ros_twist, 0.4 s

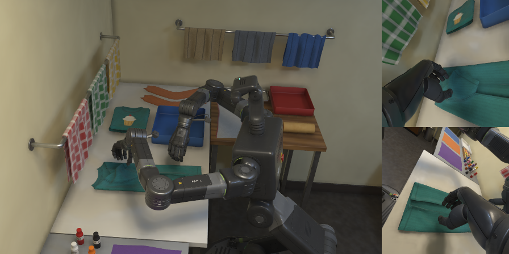R 368 7 108, 0 0 -100, 3 100 0, 30, tips 15 24 124, 21 69 126, 4 69 125, -12 70 122, -28 72 109. L 594 117 107, 8 5 -100, -77 64 -3, 30, tips 15 -24 124, 21 -69 125, 4 -69 125, -12 -70 121, -28 -72 109. Base. Camera -65 1424 1246, 23 -80 -55, -95 -30 4

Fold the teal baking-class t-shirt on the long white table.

right_twist: {linear: {x: 0.001, y: -0.001, z: 0.000}, angular: {x: 0.00, y: 0.00, z: 0.00}}
right_gripper: {position: 0.030}
right_thumb: {thumb_x: 0.000, thumb_y: 0.000, thumb_z: 0.000}
right_index: {index_x: 0.000, index_y: 0.000, index_z: 0.000}
right_middle: {middle_x: 0.000, middle_y: 0.000, middle_z: 0.000}
right_ring: {ring_x: 0.000, ring_y: 0.000, ring_z: 0.000}
right_little: {little_x: 0.000, little_y: 0.000, little_z: 0.000}
left_twist: {linear: {x: -0.001, y: -0.001, z: 0.000}, angular: {x: 0.00, y: 0.00, z: 0.00}}
left_gripper: {position: 0.030}
left_thumb: {thumb_x: 0.000, thumb_y: 0.000, thumb_z: 0.000}
left_index: {index_x: 0.000, index_y: 0.000, index_z: 0.000}
left_middle: {middle_x: 0.000, middle_y: 0.000, middle_z: 0.000}
left_ring: {ring_x: 0.000, ring_y: 0.000, ring_z: 0.000}
left_little: {little_x: 0.000, little_y: 0.000, little_z: 0.000}
cmd_vel: {linear: {x: 0.005, y: -0.050}, angular: {z: 0.486}}
